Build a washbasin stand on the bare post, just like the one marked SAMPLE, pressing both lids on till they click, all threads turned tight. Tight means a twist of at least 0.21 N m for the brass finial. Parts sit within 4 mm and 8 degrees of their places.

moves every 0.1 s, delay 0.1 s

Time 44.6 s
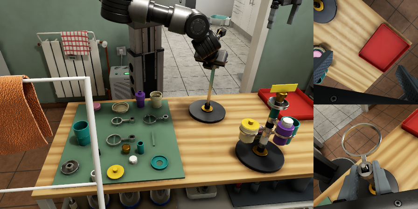C536 R558604463536565567588500453023e472537430 L621567478500600500587500549110e625485539

R500548500
R500551500
R499553500
R499553501
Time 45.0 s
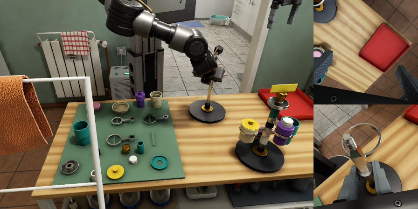C536 R558621462535565567588500453023e475547432 L621567478500600500587500549110e625485539

R499549500
R500542501
R500532500
R500523500
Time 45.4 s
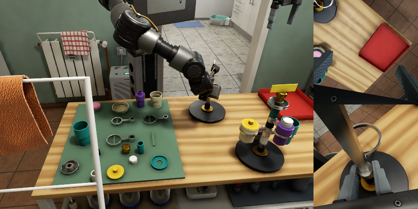C536 R558640463536565567588500453023e479559435 L621567478500600500587500549110e625485539

R499517500
R499512501
R500507501
hold
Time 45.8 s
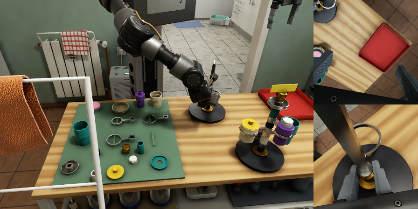C536 R558648462536565567588500453023e482564437 L621567478500600500587500549110e625485539

hold
hold
R499501500500500500513
hold
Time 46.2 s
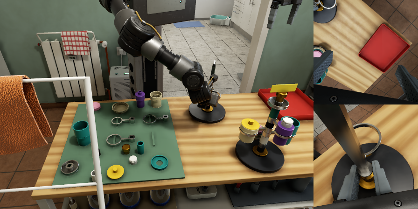C536 R558648463536566567588500453023e482564438 L621567478500600500587500549110e625485539

hold
hold
R500498499
R497492493
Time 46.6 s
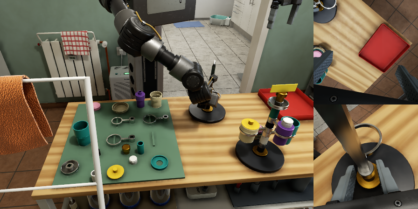C536 R558648463536566567588500453036e482564438 L621567478500600500587500549110e625485539

R492486486
R487482479500502500500
R482481475500505500500
R473483470500510500500
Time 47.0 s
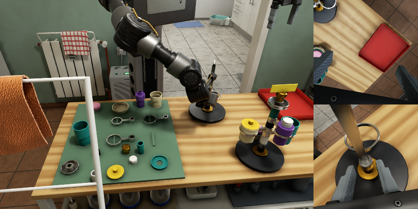C536 R555643457537566566587500451036e479561435 L621567478500600500587500549110e625485539

R464486464499513501500
R457490460499516501500
R455493459500516500500
R453496459500516500500
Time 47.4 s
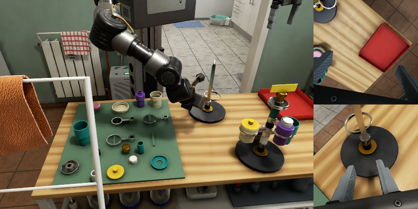C536 R541638443547567558577500437036e461557430 L621567478500600500587500549110e625485539

R453497458500516501500
R452498458499517501500
R452499458499517501511
R451500459500517501500
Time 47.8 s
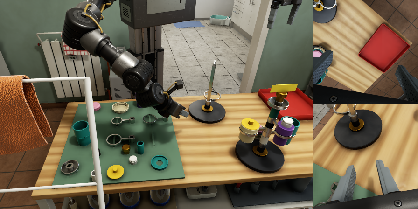C536 R523637427558567546562500421036e439555429 L621567478500600500587500549110e625485539

R451500458500516501500
R451501458500516500500
R452501459499516500500
R451502459499517501500
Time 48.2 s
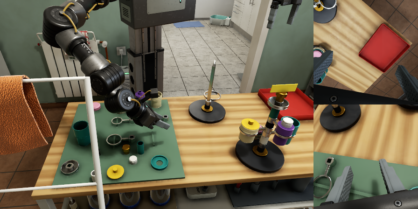C536 R504637411566568532543500410047e423555431 L621567478500600500587500549110e625485539

R451502459500517501500
R450503459500517501500
R450504458500517501500
R450505458499517501500
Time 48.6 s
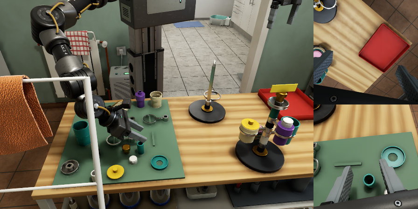C536 R487638397570569518525500403047e412555435 L621567478500600500587500549110e625485539

R450506458500517501500
R450506459500516501500
R450508460500516501500
R455508464499515501500
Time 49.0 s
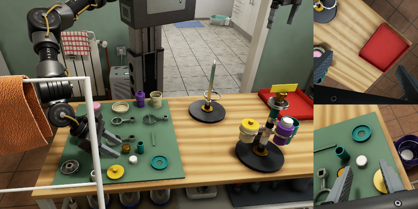C536 R466640379572570501500501400047e407557438 L621567478500600500587500549110e625485539

R461510469499514501500
R472511477500511501500
R481511484500507501500
R491508492500504500500
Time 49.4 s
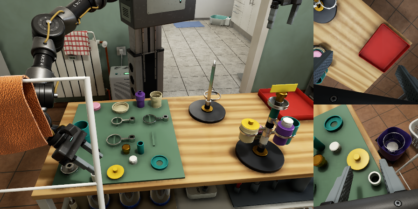C536 R452644368570570489484501401047e409562438 L621567478500600500587500549110e625485539

hold
R500501500
hold
hold
hold
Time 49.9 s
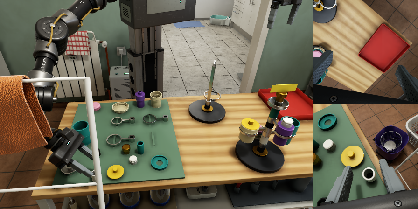C536 R450646367570570487481500402047e411564438 L621567478500600500587500549110e625485539

hold
R501499499
hold
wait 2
R500509501500500501500
